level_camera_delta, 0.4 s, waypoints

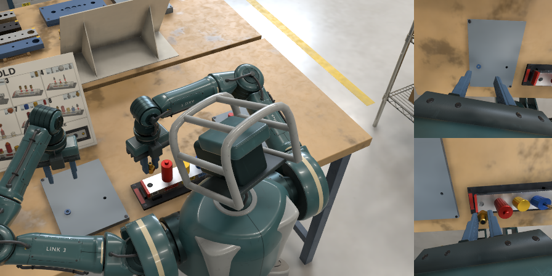R -126 1018 876, 1 100 -1, 79 0 62, 21. L -352 993 815, 0 100 1, 95 0 30, 50. Base. Camera 1138, 2 72 70, 100 -3 0

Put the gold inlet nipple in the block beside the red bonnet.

R496544497500496501479 L500500500 B500500500
